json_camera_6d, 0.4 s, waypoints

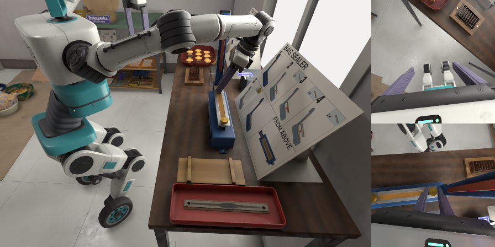R 140 -148 778, -38 62 69, 28 -63 72, 31. L -226 -426 927, -1 75 66, 67 49 -56, 128. Base. Camera 504, 1 -75 -66
{"right": {"position": [0.140, -0.148, 0.778], "rotation": [-0.882, -0.467, -0.069, 0.279, -0.633, 0.723], "gripper": 0.031}, "left": {"position": [-0.226, -0.426, 0.927], "rotation": [0.743, -0.437, 0.506, 0.669, 0.494, -0.555], "gripper": 0.128}, "base": [0.000, 0.000, 0.000]}

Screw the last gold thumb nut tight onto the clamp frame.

{"right": {"position": [0.140, -0.148, 0.778], "rotation": [-0.663, -0.716, 0.218, 0.692, -0.474, 0.545], "gripper": 0.016}, "left": {"position": [-0.226, -0.426, 0.927], "rotation": [0.743, -0.437, 0.506, 0.669, 0.494, -0.555], "gripper": 0.128}, "base": [0.000, 0.000, 0.000]}
